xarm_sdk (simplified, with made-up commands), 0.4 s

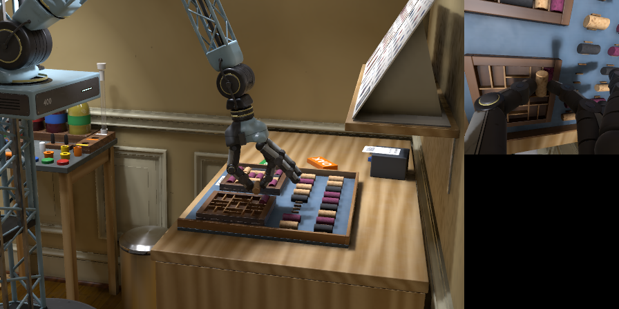R 733 55 79, 21 4 -98, 97 12 21, 15, tips 0 -20 176, 30 111 168, 0 18 178, -30 111 168. Camera 1170 -1505 616, -30 91 -27, 95 31 1
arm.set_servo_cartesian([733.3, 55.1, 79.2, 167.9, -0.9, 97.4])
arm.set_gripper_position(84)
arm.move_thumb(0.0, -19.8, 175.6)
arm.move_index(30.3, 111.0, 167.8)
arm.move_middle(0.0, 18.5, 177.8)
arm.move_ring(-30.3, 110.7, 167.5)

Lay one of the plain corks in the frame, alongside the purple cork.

arm.set_servo_cartesian([730.5, 54.3, 72.8, 167.9, -0.9, 93.4])
arm.set_gripper_position(0)
arm.move_thumb(0.0, -17.1, 174.8)
arm.move_index(30.3, 110.6, 168.1)
arm.move_middle(0.0, 14.0, 176.2)
arm.move_ring(-30.3, 110.3, 167.8)
